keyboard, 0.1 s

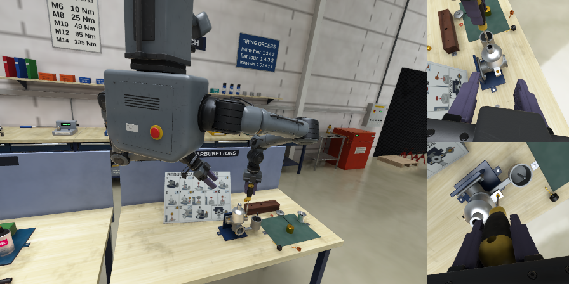R 253 549 982, 0 100 -1, 99 0 -11, 35. L 44 475 916, 72 69 9, -9 23 -97, 50. Base. Camera 841, 2 27 96, 100 -9 0

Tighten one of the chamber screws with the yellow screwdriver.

R> e12 x34
